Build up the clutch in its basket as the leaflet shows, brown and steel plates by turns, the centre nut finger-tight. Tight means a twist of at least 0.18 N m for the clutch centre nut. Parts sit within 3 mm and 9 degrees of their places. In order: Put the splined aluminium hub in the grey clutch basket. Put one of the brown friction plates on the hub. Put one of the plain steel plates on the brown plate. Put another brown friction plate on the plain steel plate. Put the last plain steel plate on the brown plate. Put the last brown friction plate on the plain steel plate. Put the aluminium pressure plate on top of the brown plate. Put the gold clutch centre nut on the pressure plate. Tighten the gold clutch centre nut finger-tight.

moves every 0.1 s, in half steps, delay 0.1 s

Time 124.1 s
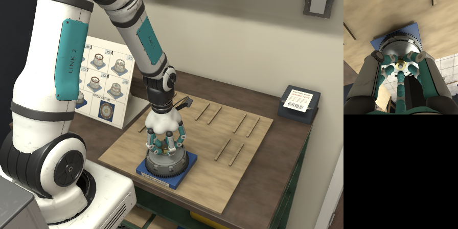C539 R485685442500600500475500403037t500474646i524491646m517520646r484522646l476492646e459535399

R505426507516500490500t500488500i512497500m506510500r493509500l488496500
R508426511524500487500t500489500i512497500m507510500r493509500l488496500
R512436518527500484500t500489500i512496500m507510500r493510500l488496500
R517448525529500482500t500491500i510497500m505508500r494508500l491497500
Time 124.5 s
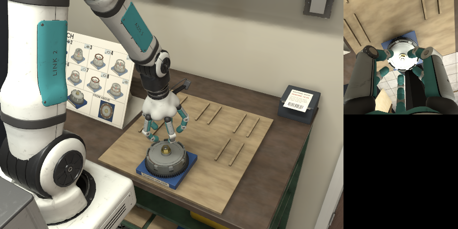C539 R486670445508599514475515404065t500459646i538488647m524532647r477532646l462488646e451528385

R520454529531500482500i506498500
R523456534531500482500
R525458538529500484500
R521462535524500487500
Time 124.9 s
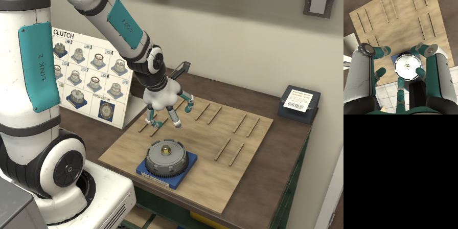C539 R490661452519593533478537409079t500452646i545485647m528538647r472539646l455485646e446524375

R518470529518500490500
R512482514509500493500
hold
R500498498
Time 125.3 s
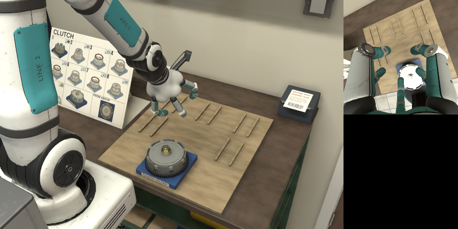C539 R494655458526586544482549415080t500452646i545485647m528538647r472539646l455485646e444524373

hold
hold
hold
hold
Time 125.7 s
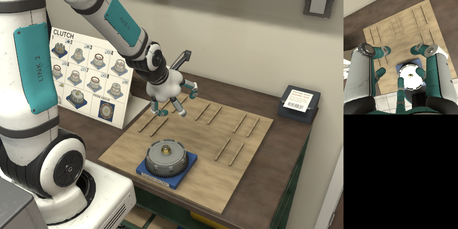C539 R494655458526586544482550415080t500452646i545485647m528538647r472539646l455485646e444524373

hold
hold
hold
hold
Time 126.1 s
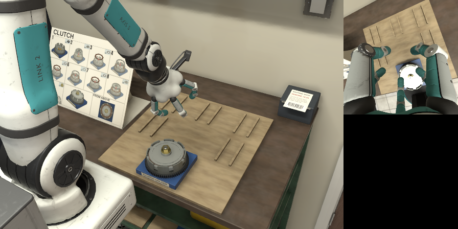C539 R494655458526586544482550415080t500452646i545485647m528538647r472539646l455485646e444524373

hold
hold
hold
hold
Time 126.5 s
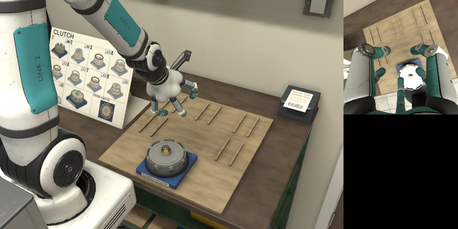C539 R494655458526586544482550415080t500452646i545485647m528538647r472539646l455485646e444524373

done
